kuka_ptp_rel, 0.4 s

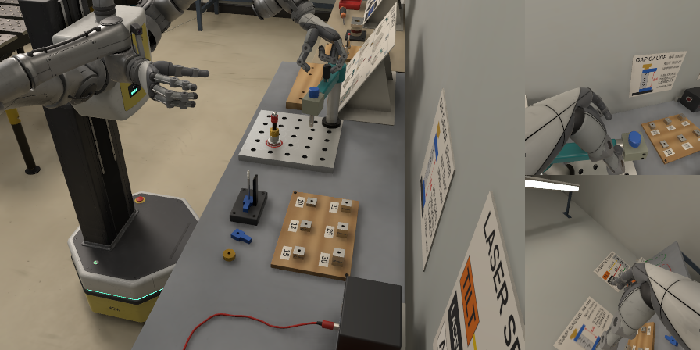R joints -31 107 65 144 -144 90 -9, 493 -406 1187, 99 13 -3, 13 -99 8, 104, tips 9 -10 133, 25 112 135, 7 113 135, -11 113 131. L joints 121 36 -99 88 88 -42 102, 724 -138 1116, 1 -53 -85, -100 -3 1, 33, tips 14 -16 125, 17 -83 125, 7 -48 74, -11 -45 66. Torso joints 571. Base. Camera 844 -1266 1621, -19 78 -60, 97 24 0

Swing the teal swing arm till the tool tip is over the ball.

R: PTP_REL {A1 -0.12, A2 -0.07, A3 -0.15, A4 -0.05, A5 -0.18, A6 -0.17, A7 0.06}
L: PTP_REL {A1 2.77, A2 6.77, A3 -4.02, A4 7.58, A5 -6.84, A6 -4.22, A7 15.73}
L: GRIP(32.8)
L: SET_thumb({thumb_x 0.2, thumb_y -0.9, thumb_z -0.9})
L: SET_middle({middle_x 0.0, middle_y 0.3, middle_z 2.0})
L: SET_ring({ring_x 0.0, ring_y 0.9, ring_z 3.0})
